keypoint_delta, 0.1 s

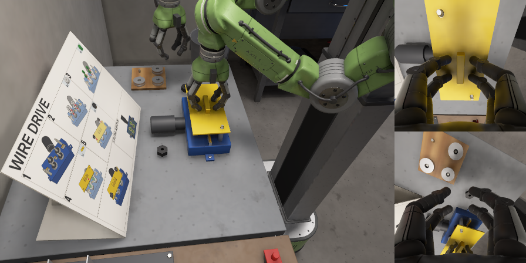R -58 495 792, 0 100 0, 85 0 53, 30, tips 19 -23 147, 18 23 146, -18 23 146, -18 -23 146. L 56 529 594, 0 100 0, 99 0 12, 29, tips 18 23 146, 18 -23 147, -18 -23 147, -18 23 147. Base. Camera 635, 4 74 67, 100 -6 0

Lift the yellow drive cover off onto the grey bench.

R500500500497499497504499502t500500500i500500500m500500500r500500500 L500500500496500500505500501t500497500i500503500m500503500r500497500 B500500500
